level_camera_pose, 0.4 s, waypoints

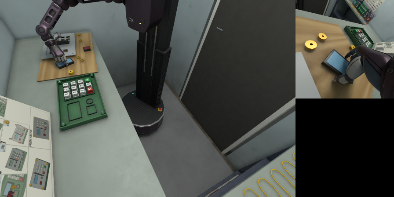R -525 622 809, 0 100 0, 72 0 -69, 45, tips 13 0 104, 13 78 105, 6 37 62, -8 34 55, -18 33 50. Base. Camera 1501, 5 77 64, 100 -7 0
R369655452500600500572500431045t500500500i500500500m500500500r500500500l500500500 B500500500

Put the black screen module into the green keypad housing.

R369656452500600500572500431036t500507500i500494500
